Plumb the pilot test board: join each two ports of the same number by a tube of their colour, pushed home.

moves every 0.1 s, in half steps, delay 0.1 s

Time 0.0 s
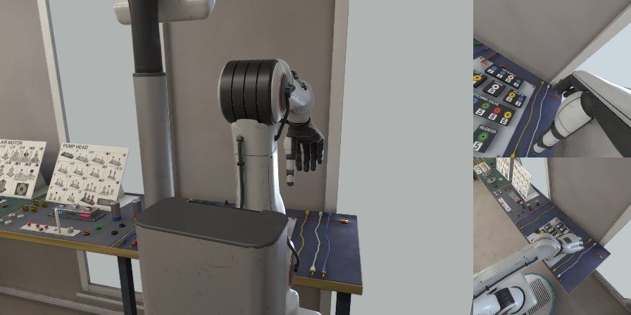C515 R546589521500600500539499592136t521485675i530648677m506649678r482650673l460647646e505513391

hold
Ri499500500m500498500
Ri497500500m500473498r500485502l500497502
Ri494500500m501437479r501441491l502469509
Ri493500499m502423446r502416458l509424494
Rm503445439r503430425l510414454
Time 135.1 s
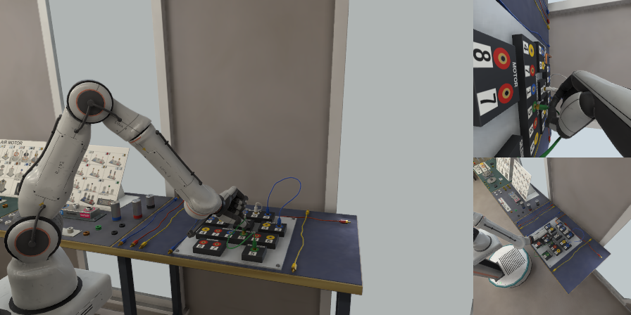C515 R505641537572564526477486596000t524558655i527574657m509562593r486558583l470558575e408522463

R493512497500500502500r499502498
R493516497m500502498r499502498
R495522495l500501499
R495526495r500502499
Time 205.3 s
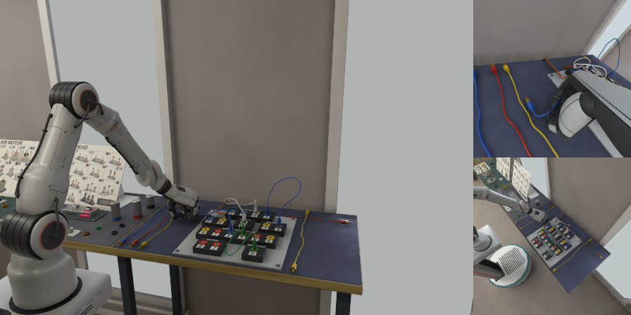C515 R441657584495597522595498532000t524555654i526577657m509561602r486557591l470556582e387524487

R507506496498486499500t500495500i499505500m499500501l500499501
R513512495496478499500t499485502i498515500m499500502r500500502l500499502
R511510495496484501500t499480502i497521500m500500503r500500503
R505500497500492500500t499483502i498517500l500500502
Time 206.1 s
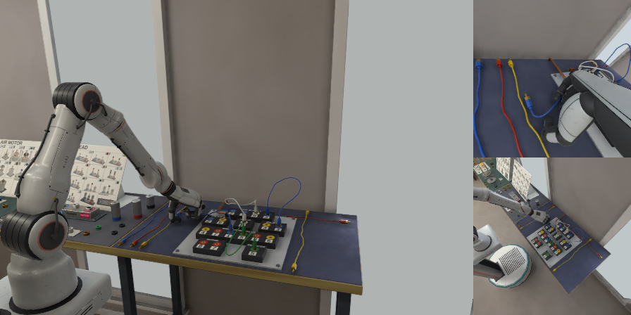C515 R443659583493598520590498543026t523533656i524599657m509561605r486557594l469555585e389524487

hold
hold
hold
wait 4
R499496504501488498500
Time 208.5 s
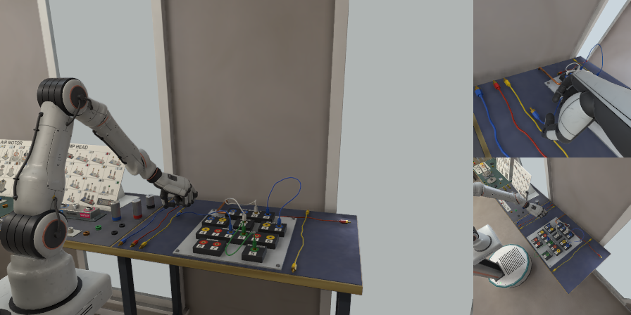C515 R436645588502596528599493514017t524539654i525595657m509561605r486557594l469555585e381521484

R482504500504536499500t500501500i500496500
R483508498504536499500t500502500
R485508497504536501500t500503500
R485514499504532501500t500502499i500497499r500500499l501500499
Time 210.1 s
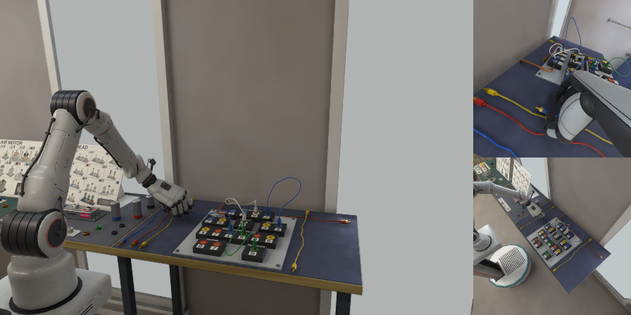C515 R434656592509595531596500472011t525544654i525590656m509562605r486557594l470556584e380530499

R516510498501500498500
R521502495501500496500
R523500495499500496500
R522498497499500496500
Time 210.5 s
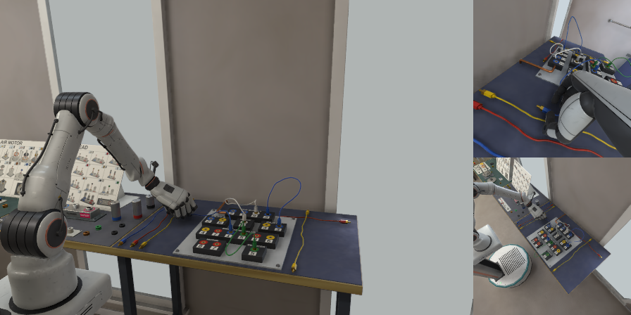C515 R438658592511595531596498472011t525544654i525590656m509562605r486557594l470556584e381531501

R511502504499500494500
R500506508
R496506507
hold
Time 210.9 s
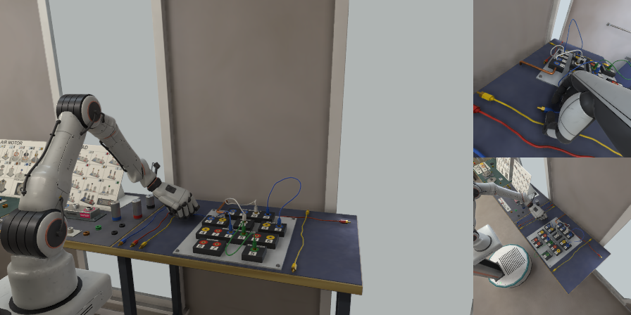C515 R440659593513595530596495472011t525544654i525590656m509562605r486557594l470556584e382533503

hold
hold
R500500498t500503500i500498500
R500502498t500506500i500495500
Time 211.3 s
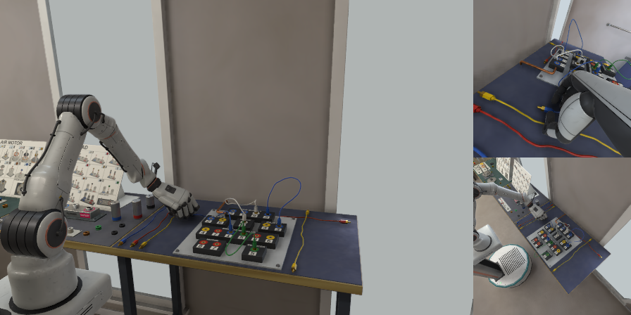C515 R439659593513595530596495472011t525544654i525590656m509562605r486557594l470556584e381533503

R500502498500500498500
Rt500498500i500495500
Ri501495500
Ri501495500
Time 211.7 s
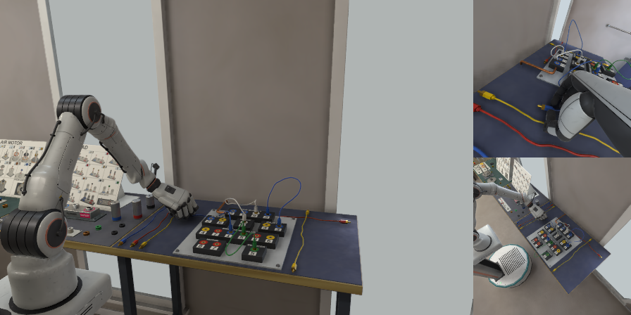C515 R439660593514594530596494472005t525547654i525584657m509562605r486557594l470556584e381534503

Ri501495500
Ri500495500
Ri500495500
Ri500498500
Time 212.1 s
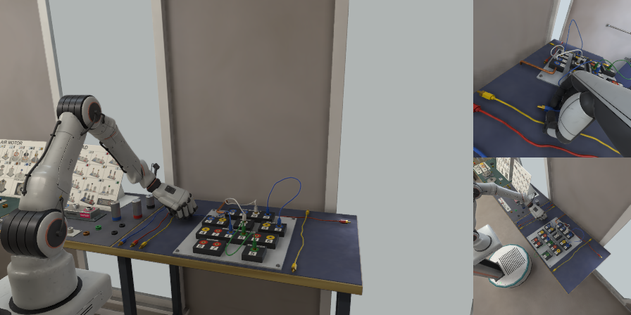C515 R439660593514594530596494472003t525546654i526578657m509562605r486557594l470556584e381534503

Rt501512496i502490494m500500498r500500498l500500499
Rt502525490i504480487m500499495r500500496l501500496
Rt504535481i506471478
Rt504535481i506471479m500500495r500500496l501501496
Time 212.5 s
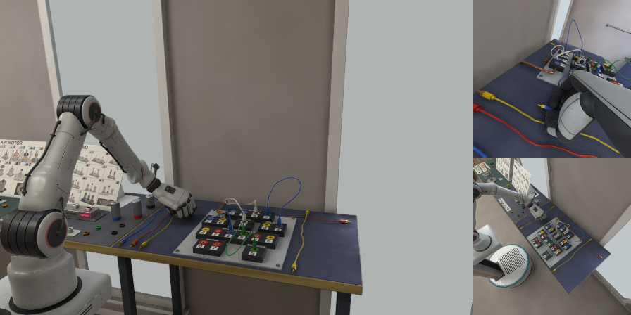C515 R439660593514594530596494472000t525548654i527576655m509562602r486557591l470556582e381534503

Rt504533481i506472480m500500495r499500496l501501496
Rt503528485i505475483r499500496
Rt504528484i506474482m500500496r500501496l500501497
Rt504529483i506473481r500500497
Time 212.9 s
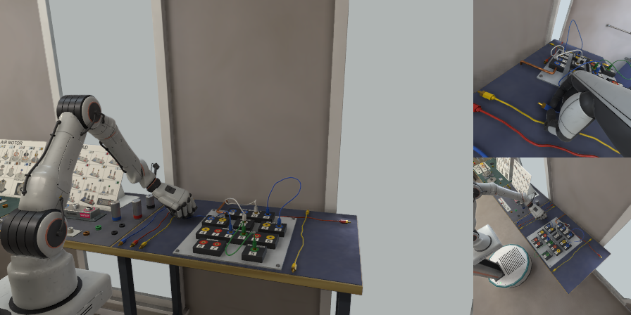C515 R439660593514594530596494472000t524551655i526576656m509562596r486557586l470557578e381534503

Rt503522488i504481487m499500500r500501500l501500500
Rt501507496i501498496m499500507r500498504l501498505
Rt500496500i499511500m500500506r500500509l500499505
Rt500494500i498513500m500500504
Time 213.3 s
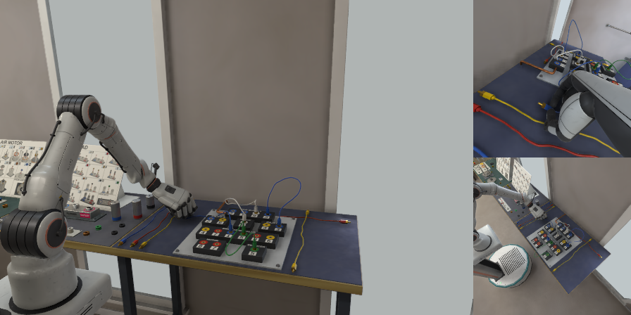C515 R439660593514594530596494472000t525551654i527578656m509561598r486556587l470556579e381534503

Rt500492501i498512501m500500503l500500503
Ri499504501m500500503
Rm500500503l500500502
Rt499498501i500498500m500500503l501500502
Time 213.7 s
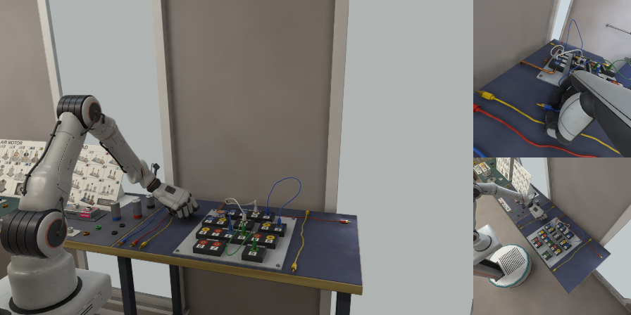C515 R439660593514594530596494472010t525545654i525590657m509561603r486557593l470556583e381534503

hold
hold
Rt499499501
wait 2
R505498511t499504501i500495500
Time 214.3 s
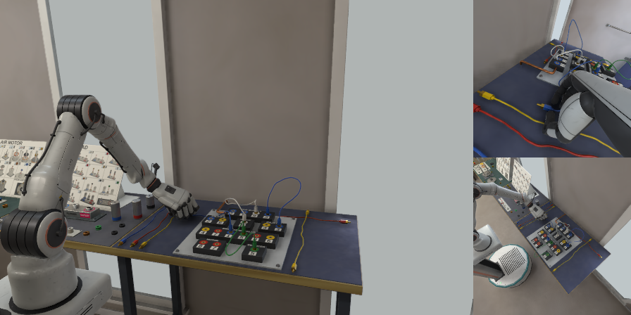C515 R439660593514594530596495472009t525544654i525589657m509561605r486557594l470556585e381534503

R507498523t500504500
R507500519t501504500i501495500
Rt501503500i501495500
Ri501495500
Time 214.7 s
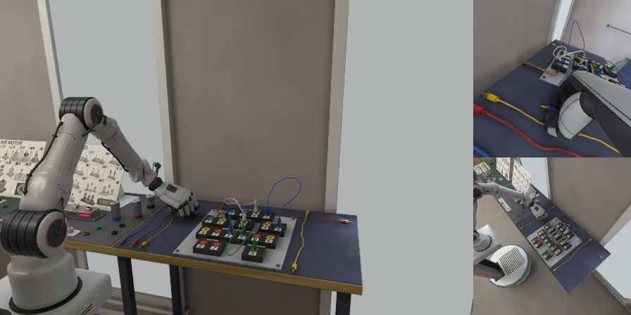C515 R440660597514595529596495472003t524548654i525584657m509561605r486557594l470556585e382535505

Rt500503500i500495500
Rt500498500i500495500
Rt501511495i502488494m500500498r500500498l500500498
Rt503525487i505477484m500500496r500500496l500500496
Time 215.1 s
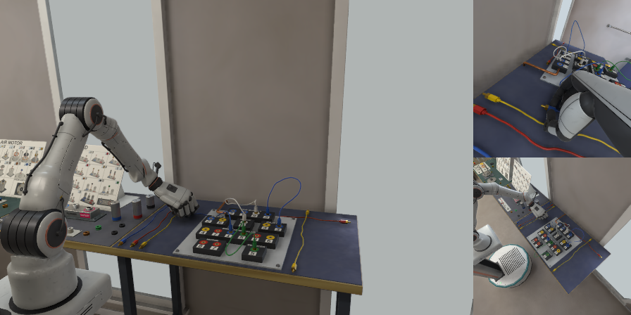C515 R440660597514595530596494472000t524549655i526580658m509561605r486557594l470556585e382535505

Rt505535480i507469477m500500495r500500496
Rm500500495r500500496l501501496
Rt504530482i506473481m500500495r500500496l501501496
Rt505533480i507470478m500500496r500500496
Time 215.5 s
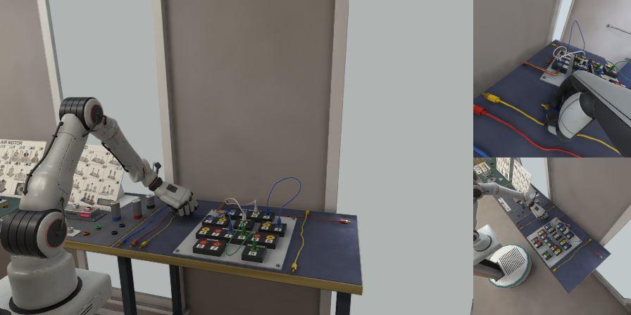C515 R441660597514594530596494472000t525552654i526578656m509561600r486557589l470556580e382535505

Rm500500496r499501496l500501497
Rm500500496r499501496l500501497
Rt505532479m500500496r500501496l500501497
R500498498t505531481i507471479m500501496r500501496l500501497
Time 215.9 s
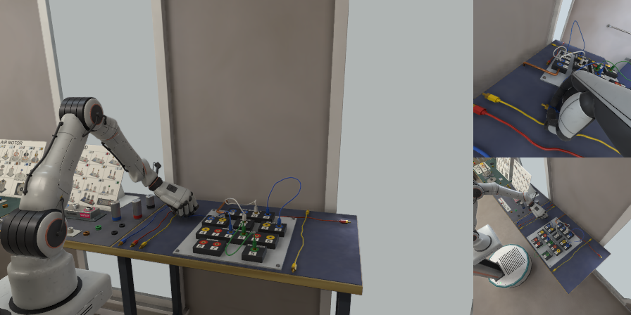C515 R440660597514595530596494472000t525552655i526578657m509562594r486558584l470558576e382535505

R501486496t504527484i506474482m500501497
R503468495496498499500t503523487i505477486m500501497r499502498l500501498
R511444493487492499500t502519489i504481488m500501497r499501497l500501497
R517426494481488496500t501515492i503485491m500501496r500501496
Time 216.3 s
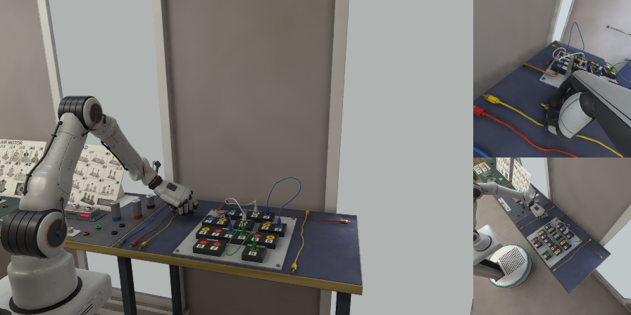C515 R441657596514595529596494473000t525552655i526578657m509563590r486559580l469559573e382534504

R526418496474486496500t501511495i502489494m500501497r500501497l500501498
R533418499470484495500t501508496i502491495m500502499r500502499
R539418499468482493500t501510495i502490494m500501501r499503501l500500501
R539422499467482491500t501512494i502488493m500500502r499502501
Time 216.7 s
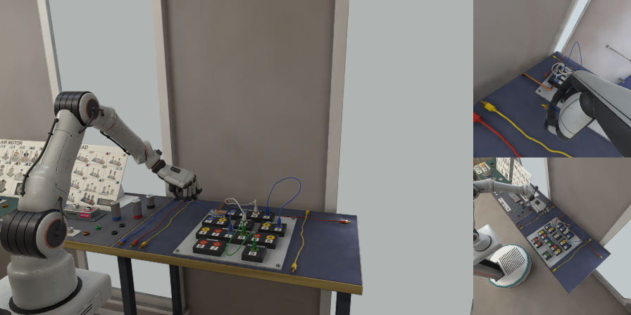C515 R446640595515598512598487485000t525552655i526578657m509564586r486560577l468560570e382531500

R541426499467482491500t501513493i503487492r500501501l501499502
R547430497469484491500t501515492i503485491m500500502r500500501
R552432496469484491500t501516491i503484490m500500501
R556436493469482491500
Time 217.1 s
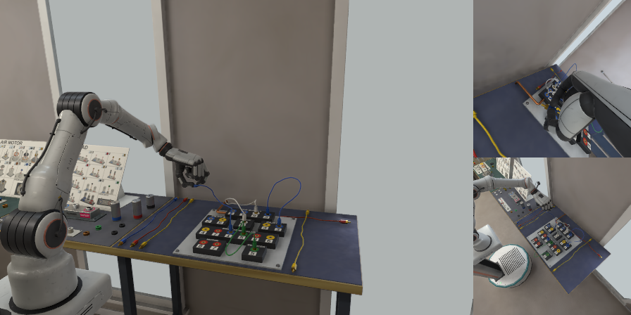C515 R455624593520597490598480502000t525552655i526578657m509564588r486562579l468560572e384532500

R562438492469482491500
R569440488469484489500t504516492i495487492
R573448487469484491500
R576456484469482491500
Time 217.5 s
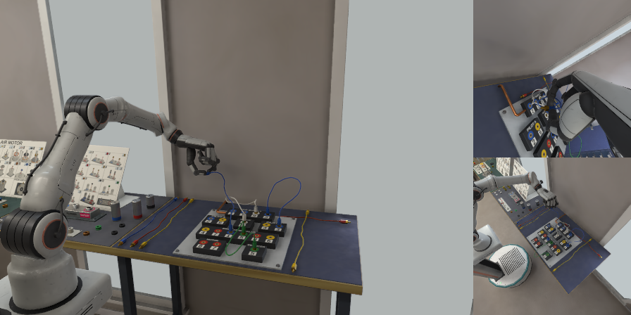C515 R469610591528591470595477520000t521552655i535575656m509564589r486562579l468560572e388534503

R582464483469482491500t507516492i497486491
R582476481469482491500
R578492482469482491500
R574510483470482493500
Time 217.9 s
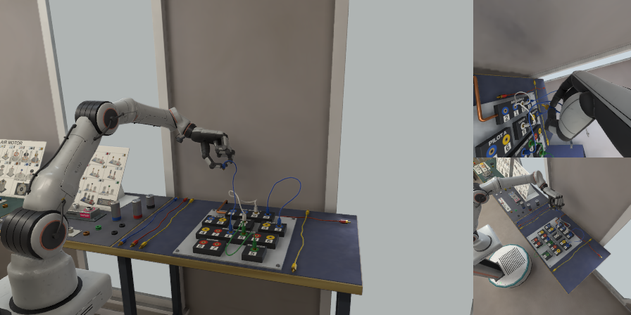C515 R487602586537580453590480537000t524552655i526578657m509564589r486562579l468560572e394539505

R565534487470484493500
R553554490470484493500
R538574495470482493500
R526586498468482493500
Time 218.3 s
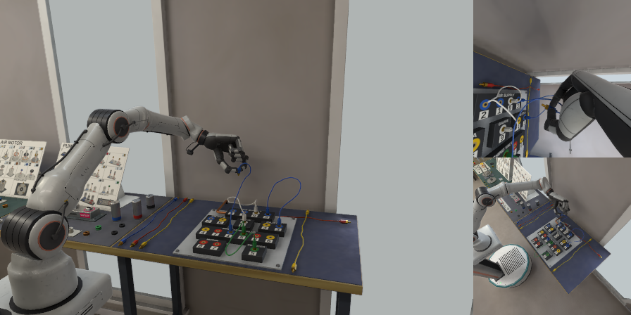C515 R502607583546565440585487552000t524552655i526578657m509564588r486562579l468560572e400546509

R511590504468482493500
R501582506468484495500
R496580507470484495500
R497580503476486495500
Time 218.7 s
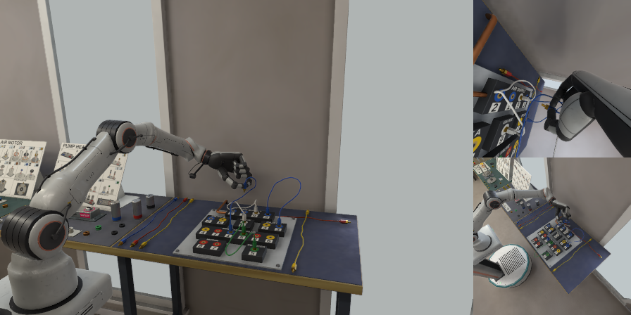C515 R506624583556547432577499563000t524552655i526578657m509564588r486562579l468560572e403556516

R498568499485490497500
R501548496494494499500
R501522496498498500500t505514493i503487492
R500506498500500500500t504510494i502490494
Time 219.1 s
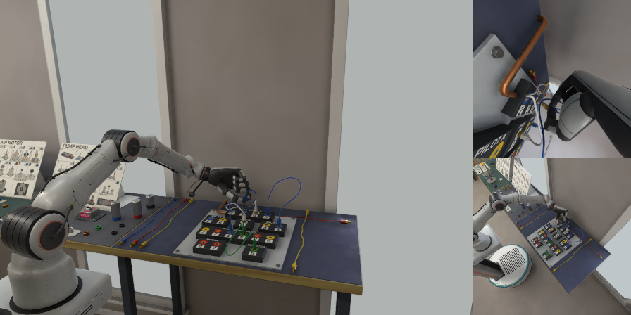C515 R506638583562537431573507568000t524552655i526578657m509564588r486562579l468560572e404563519

Rt501508497i501491496
Rt499508496
hold
Rt500509496
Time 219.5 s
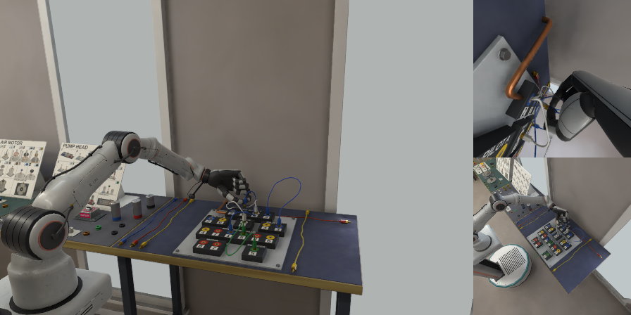C515 R506639583562536430573507568000t525551655i526577657m509564588r486562579l468560572e404564520

hold
R500506500498500500500
R500516502494498499500
R500520500
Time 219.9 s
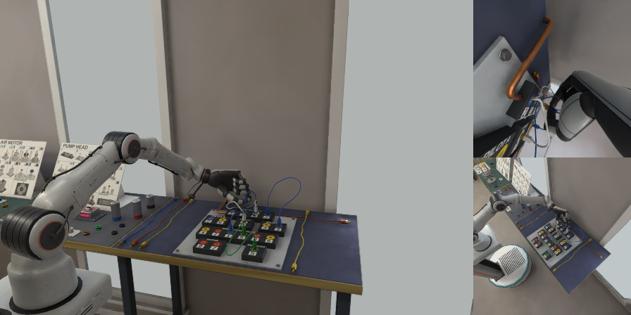C515 R507640584562536430573508568000t524551655i526578658m509564588r486562579l468560572e404565520

R498516500
R498508499
R498508499
R498508499
